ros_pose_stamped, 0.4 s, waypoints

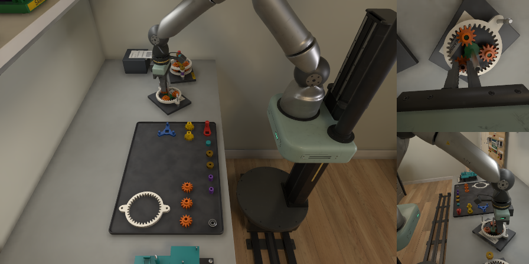R 584 -115 57, 0 0 -100, 15 99 0, 14. Base. Camera 441 762 662, 0 -71 -71, -100 0 1
pose: {position: {x: 0.5845, y: -0.1150, z: 0.0566}, orientation: {x: 0.077, y: 0.997, z: 0.002, w: 0.000}}
gripper: {position: 0.0139}
base: {forward: 0.0000, left: 0.0000, turn_left: 0.000}

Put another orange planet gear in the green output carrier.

pose: {position: {x: 0.5844, y: -0.1150, z: 0.0516}, orientation: {x: 0.077, y: 0.997, z: 0.002, w: 0.000}}
gripper: {position: 0.0069}
base: {forward: 0.0000, left: -0.0001, turn_left: 0.000}
